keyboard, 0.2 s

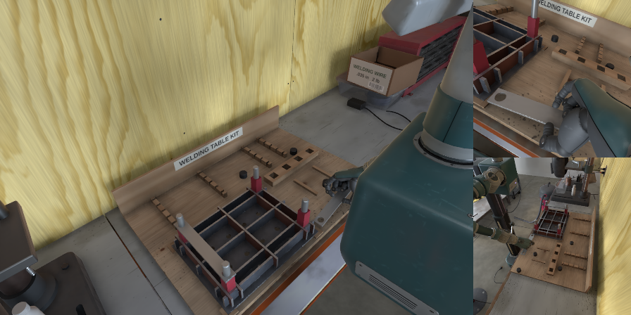R 284 707 648, -27 93 -27, -73 -1 68, 16, tips 18 25 107, 18 67 107, 6 45 63, -10 42 56, -22 42 51. Base. Camera 749, -4 62 79, 100 6 0

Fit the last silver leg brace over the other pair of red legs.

> d2 r6 w1 k3 j2 x16
